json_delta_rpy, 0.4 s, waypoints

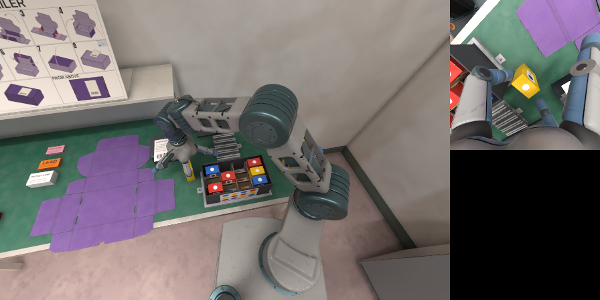R 356 364 104, 0 0 -100, 91 42 0, 71, tips 0 -44 158, 124 0 139, 0 45 157, -124 0 138. Base. Head 7 56. Camera 11 171 742, 56 6 -83, 11 -99 0

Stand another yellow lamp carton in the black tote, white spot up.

{"arm": {"position": {"x": 0.4, "y": -0.3, "z": -14.5}, "rotation": {"roll": 0.1, "pitch": 0.0, "yaw": 0.0}, "grip": 0.22, "thumb": {"thumb_x": 0.0, "thumb_y": 10.5, "thumb_z": 0.1}, "index": {"index_x": -0.7, "index_y": 0.0, "index_z": 0.6}, "middle": {"middle_x": 0.0, "middle_y": -14.7, "middle_z": 0.0}, "ring": {"ring_x": -0.2, "ring_y": 0.0, "ring_z": -0.4}}}
